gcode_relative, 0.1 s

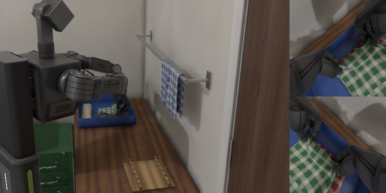R 560 177 47, -33 33 -89, 84 -34 -43, 1, tips 13 33 103, 18 46 105, 3 47 104, -10 43 103, -23 44 92. L 620 281 46, -45 12 -88, -71 55 44, 1, tips 14 -35 103, 18 -48 105, 4 -49 105, -11 -44 102, -23 -46 92. Base. Camera -582 -1289 781, 64 70 -33, 74 -67 2

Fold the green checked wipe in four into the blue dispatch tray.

T1 G91 G1 X0.3 Y-0.1 Z-1.1 A-0.2 B-0.4 C0.0 S0.0
T1 M100 (thumb) -0.5 -2.3 2.1
T1 M100 (ring) -0.2 2.0 0.4
T1 M100 (little) -0.9 0.9 0.0
T2 G91 G1 X0.0 Y0.0 Z-1.0 A-0.1 B-0.5 C0.0 S0.0
T2 M100 (thumb) -0.5 2.9 0.5
T2 M100 (index) 0.8 -0.9 1.0
T2 M100 (ring) 0.0 -1.1 0.0
T2 M100 (little) 0.0 -1.1 0.0
